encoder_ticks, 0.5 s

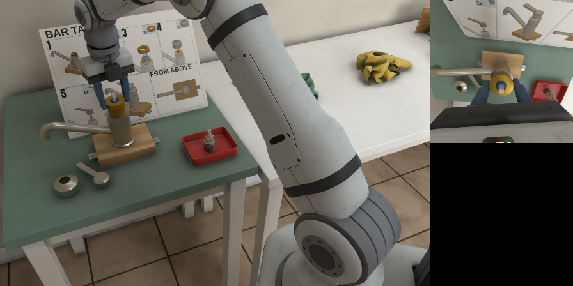R joints 33 40 79 0 61 -170, 588 -337 161, 0 0 -100, -68 -73 0, 49. Torso joints 495. Base. Camera 162 355 687, 18 -74 -65, -97 -24 0
2419,2497,2950,2051,2744,119,49,495,0,0,2048

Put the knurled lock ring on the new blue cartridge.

2419,2500,2960,2051,2729,245,36,495,0,0,2048
